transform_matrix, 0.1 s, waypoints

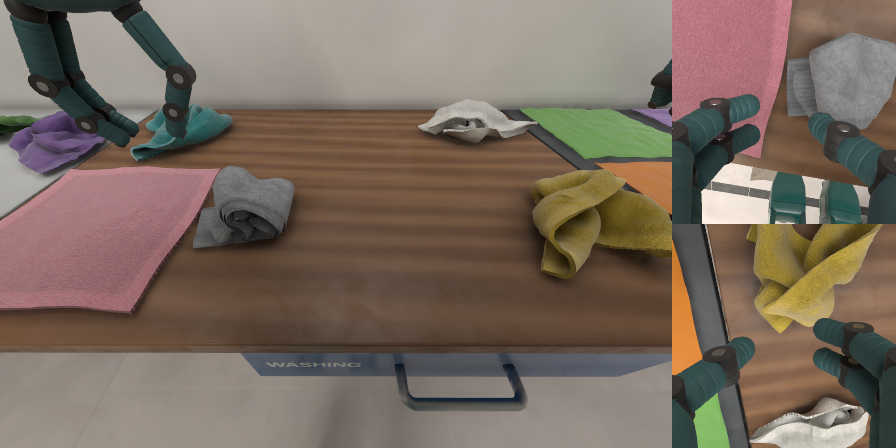R 457 -384 951, 0 18 -98, 0 98 18, 40, tips 0 -29 145, 12 28 146, -12 28 147. L 433 194 936, 0 1 -100, 16 -99 -1, 33, tips 0 26 146, 12 -24 147, -12 -24 147. Base. Head 0 45. Camera 189 0 1035, 71 0 -71, 0 -100 0
right matrix: -1.000 0.001 -0.002 0.457 0.001 0.983 0.182 -0.384 0.002 0.182 -0.983 0.951; gripper: 0.040; thumb: 0.000 -0.029 0.145; index: 0.012 0.028 0.146; middle: -0.012 0.028 0.147
left matrix: 0.987 0.163 0.001 0.433 0.163 -0.986 0.015 0.194 0.004 -0.014 -1.000 0.936; gripper: 0.033; thumb: 0.000 0.026 0.146; index: 0.012 -0.024 0.147; middle: -0.012 -0.024 0.147
base: 0.000 0.000 0.000
head: 0.001 0.785

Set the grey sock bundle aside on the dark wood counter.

right matrix: -1.000 0.001 -0.002 0.457 0.001 0.983 0.182 -0.383 0.002 0.182 -0.983 0.951; gripper: 0.041; index: 0.012 0.027 0.147
left matrix: 0.987 0.163 0.002 0.434 0.163 -0.986 0.019 0.181 0.005 -0.018 -1.000 0.936; gripper: 0.065; thumb: 0.000 0.045 0.146; index: 0.012 -0.044 0.147; middle: -0.012 -0.045 0.147
base: 0.000 0.001 0.000
